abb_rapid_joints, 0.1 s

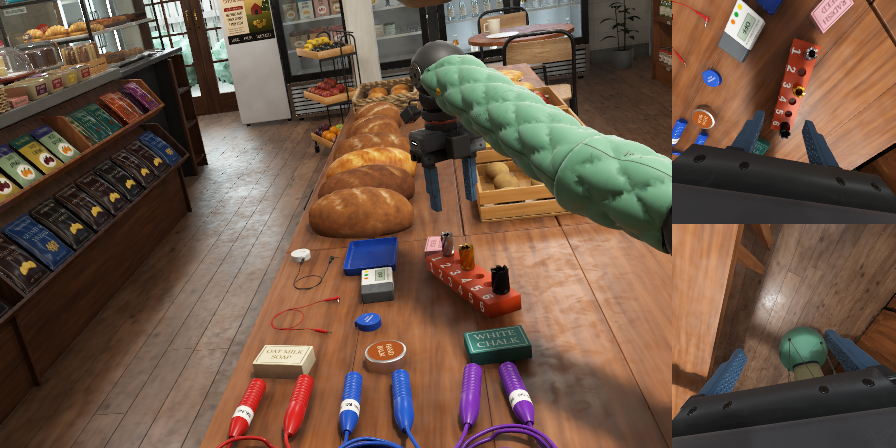R joints 93 24 -82 112 -84 98 -91, 638 68 266, 0 0 -100, 0 -100 0, 110. L joints 71 45 -50 62 66 -106 0, 951 570 173, -1 -1 -100, -16 -99 1, 54. Torso joints 625. Camera 100 1215 560, 84 -42 -35, -49 -86 -16
T_ROB_R: MoveAbsJ [93.2,24.0,-81.6,112.2,-84.0,97.8,-91.2], vmax, fine, tool0;
T_ROB_R: g_MoveTo 110.0;
T_ROB_L: MoveAbsJ [71.4,45.4,-50.3,62.2,65.6,-105.9,-0.4], vmax, fine, tool0;
T_ROB_L: g_MoveTo 53.8;
Set_torso [625.3];

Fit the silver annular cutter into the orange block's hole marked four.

T_ROB_R: MoveAbsJ [93.2,24.0,-81.6,112.2,-84.0,97.8,-91.1], vmax, fine, tool0;
T_ROB_L: MoveAbsJ [74.3,40.2,-53.5,53.3,64.0,-102.4,-3.5], vmax, fine, tool0;
T_ROB_L: g_MoveTo 45.8;
